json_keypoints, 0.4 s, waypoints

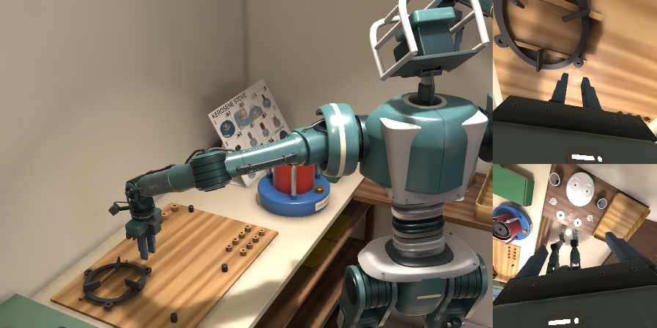R 524 -243 517, 0 0 -100, 0 -100 0, 110. L 158 710 98, 0 0 -100, 83 -55 0, 26. Base. Camera -1281 575 1101, 88 -9 -46, -12 -99 -3
{"right": {"points": [524.0, -242.6, 636.9, 524.0, -177.5, 517.0, 524.0, -307.5, 516.9]}, "left": {"points": [157.9, 710.1, 217.6, 177.2, 697.6, 97.6, 139.0, 722.8, 97.6]}, "base": [0.0, 0.0, 0.000]}

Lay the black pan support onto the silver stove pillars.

{"right": {"points": [524.0, -242.6, 637.0, 524.1, -177.5, 517.0, 524.0, -307.5, 517.0]}, "left": {"points": [100.5, 766.7, 194.7, 118.5, 752.5, 74.7, 81.7, 779.5, 74.7]}, "base": [0.2, 0.0, 0.000]}
